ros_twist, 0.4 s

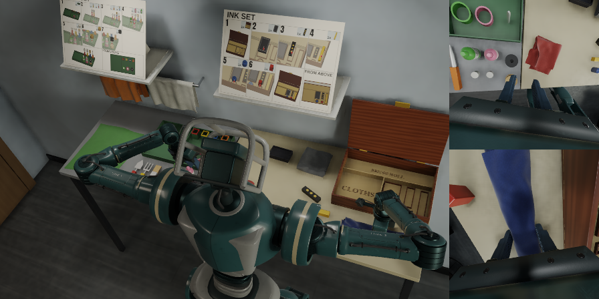R 335 -404 19, 0 1 -100, 100 0 0, 47. L 317 307 180, 14 -22 -97, -18 -97 19, 33. Base. Camera -568 -419 1512, 56 36 -75, 39 -91 -15

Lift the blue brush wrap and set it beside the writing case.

right_twist: {linear: {x: 0.000, y: 0.000, z: 0.076}, angular: {x: -0.01, y: 0.00, z: -0.13}}
right_gripper: {position: 0.045}
left_twist: {linear: {x: 0.000, y: 0.000, z: 0.000}, angular: {x: 0.00, y: 0.00, z: 0.00}}
left_gripper: {position: 0.033}
cmd_vel: {linear: {x: 0.000, y: 0.000}, angular: {z: 0.000}}
